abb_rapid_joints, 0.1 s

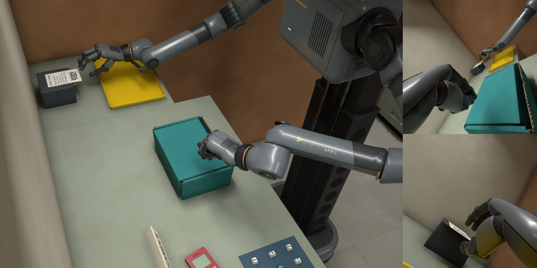R joints 6 39 -14 70 44 20 -2, 661 -472 89, 82 -2 -57, 57 -2 82, 33, tips 16 22 123, 26 72 125, 6 72 125, -13 41 67. L joints 7 69 -35 129 89 -19 -36, 465 106 150, 24 -44 -87, -41 77 -50, 0, tips 16 -49 121, 24 -53 125, 6 -49 124, -14 -43 57. Torso joints 779. Base. Camera 837 774 979, -33 -63 -70, -91 42 5
T_ROB_R: MoveAbsJ [5.6,38.9,-13.7,70.3,44.1,20.5,-2.4], vmax, fine, tool0;
T_ROB_R: g_MoveTo 33.3;
T_ROB_R: Set_thumb [16.4,22.0,123.3];
T_ROB_R: Set_index [25.8,71.9,124.6];
T_ROB_R: Set_middle [5.6,71.6,124.6];
T_ROB_R: Set_ring [-13.1,40.5,67.1];
T_ROB_L: MoveAbsJ [7.2,69.4,-35.2,128.7,89.3,-19.1,-35.9], vmax, fine, tool0;
T_ROB_L: g_MoveTo 0.0;
T_ROB_L: Set_thumb [16.1,-48.9,120.8];
T_ROB_L: Set_index [24.0,-53.3,125.2];
T_ROB_L: Set_middle [5.6,-48.8,123.5];
T_ROB_L: Set_ring [-13.5,-42.6,57.0];
Set_torso [778.9];
Set_base [0.0,0.0,0.0];

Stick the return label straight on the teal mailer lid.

T_ROB_R: MoveAbsJ [11.4,39.3,-18.6,62.7,44.4,23.4,0.3], vmax, fine, tool0;
T_ROB_R: g_MoveTo 33.5;
T_ROB_R: Set_thumb [16.5,21.8,123.4];
T_ROB_R: Set_index [25.7,71.5,124.5];
T_ROB_R: Set_ring [-13.3,41.0,66.4];
T_ROB_L: MoveAbsJ [7.1,69.5,-35.2,128.8,89.3,-19.0,-36.0], vmax, fine, tool0;
T_ROB_L: Set_thumb [22.1,-75.0,105.7];
T_ROB_L: Set_index [22.0,-32.8,115.2];
T_ROB_L: Set_middle [5.6,-34.4,114.1];
T_ROB_L: Set_ring [-13.5,-42.7,56.9];
Set_base [0.1,0.0,0.0];
